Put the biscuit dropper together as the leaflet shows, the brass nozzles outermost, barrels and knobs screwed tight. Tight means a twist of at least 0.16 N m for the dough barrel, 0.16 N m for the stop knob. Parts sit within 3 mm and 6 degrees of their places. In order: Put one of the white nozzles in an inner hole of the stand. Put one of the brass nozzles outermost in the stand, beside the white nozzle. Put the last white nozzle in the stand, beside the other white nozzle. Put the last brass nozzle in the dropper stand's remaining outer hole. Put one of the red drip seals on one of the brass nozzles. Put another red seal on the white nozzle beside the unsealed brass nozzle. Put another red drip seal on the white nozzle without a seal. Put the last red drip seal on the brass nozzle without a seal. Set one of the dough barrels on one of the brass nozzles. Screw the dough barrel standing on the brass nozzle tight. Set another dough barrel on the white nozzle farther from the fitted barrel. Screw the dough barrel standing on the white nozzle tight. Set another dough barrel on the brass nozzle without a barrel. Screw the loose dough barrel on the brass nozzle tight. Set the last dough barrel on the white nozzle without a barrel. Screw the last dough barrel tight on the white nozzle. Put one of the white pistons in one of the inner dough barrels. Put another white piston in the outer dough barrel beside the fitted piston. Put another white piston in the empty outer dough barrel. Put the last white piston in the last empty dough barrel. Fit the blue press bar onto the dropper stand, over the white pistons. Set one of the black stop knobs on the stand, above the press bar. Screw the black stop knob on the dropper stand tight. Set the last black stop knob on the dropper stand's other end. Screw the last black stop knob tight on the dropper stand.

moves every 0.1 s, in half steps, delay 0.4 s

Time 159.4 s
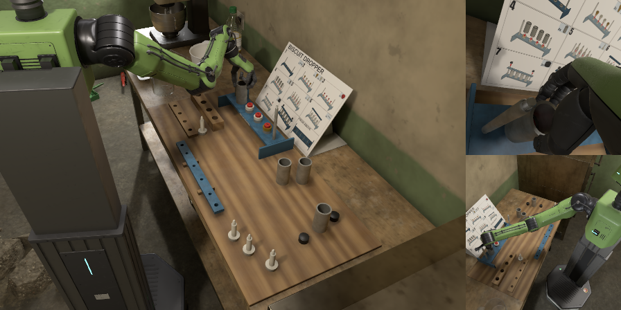C542 R513706589487599497598512484037t507522623i525573625m506575625r490541558e475660522

R499500502504524501500t517515497i496491498
R498500501509558502500
R497498505511562501500i497490498m500495499
R499498511506536500500t517516497i498489498m500495499
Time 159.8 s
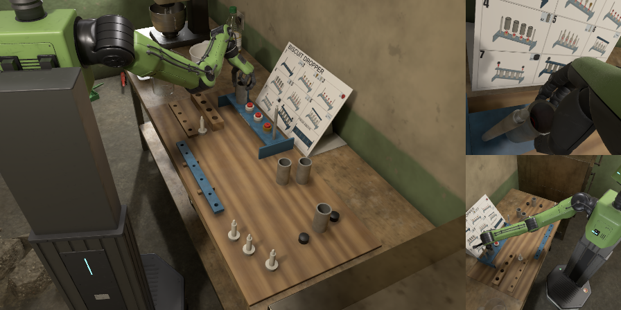C542 R512706588487599502595513471037t507522623i526574625m506573625r490543556e474660522

Rt517517497i498487498
Rt514514496
Rt512512497m499500500
R502498506t506506499i499493499m499500500
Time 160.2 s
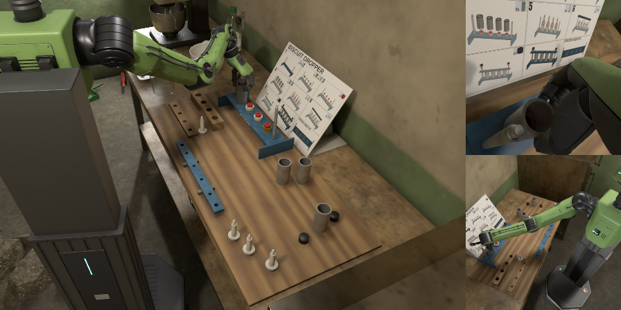C542 R512706587489599511582515444033t509524623i523575625m506569624r490543555e473657526

Rt499500500i499500500m501500500
Rt499498500i500501500m501502500
Rt501497500i500503500m500503500
Rt502496500i500503500m500504500
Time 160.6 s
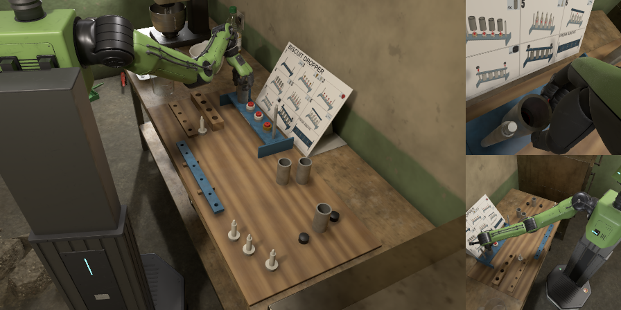C542 R512706587489599511581515443030t513526623i523576626m505567624r490543555e473657526

Rt502490501i500507500m500511501r500499503
Rt503485501i501511500m501517501r500498506
Rt502489501i501507500m500513501r500497506
Rt502494500i501501500m500505500r500499506
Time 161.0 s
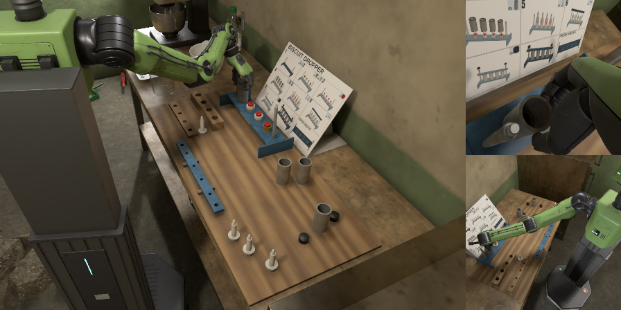C542 R512706588489599511580516443038t511522623i522579626m506570624r490543555e473657527

Ri501497500r500500505
R500488500t501499500m501500500
R500466500500502500500
R496446501498498501500t500499500
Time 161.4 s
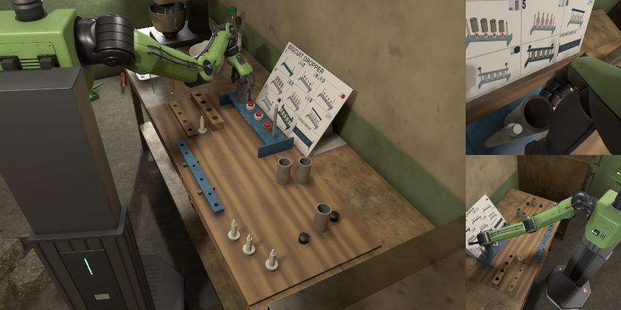C542 R512706588489599511580516442063t514509624i523588626m506586625r490540562e473657527

R486436504498486501500
R477444506498470499500m499500500
R467462509498454499500
R456476512498446499500
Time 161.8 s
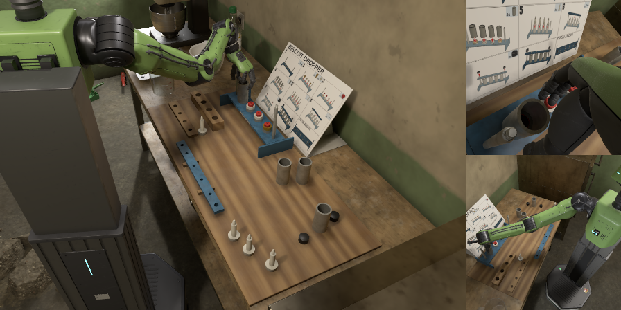C542 R512701589489599511580515442062t515508624i524586626m507586625r490541566e473656527

R446480517496444501500
R441482518496444501500
R437484519494444502500
R439486519494444502500
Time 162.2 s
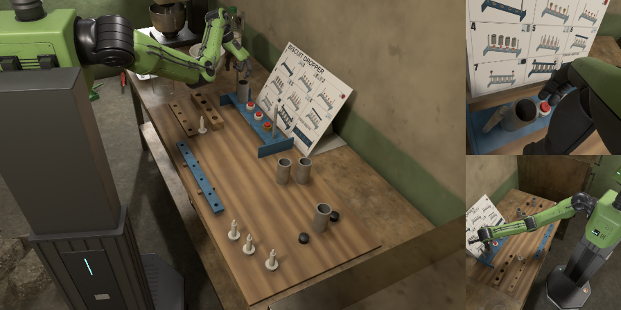C542 R505690590487599506594514469063t515508624i524586626m506586625r490541566e474658524

R445486517496444499500
R448490516497444497500
R450490516496444495500
R446490517496444495500
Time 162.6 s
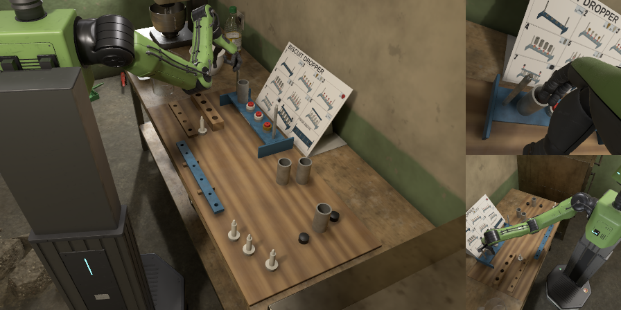C542 R492687593486599496599514510063t515508624i524586626m506586625r490541566e471662523

R445490517496444493500
R442492516496444493500
R440492516498446492500
R436490515500446492500
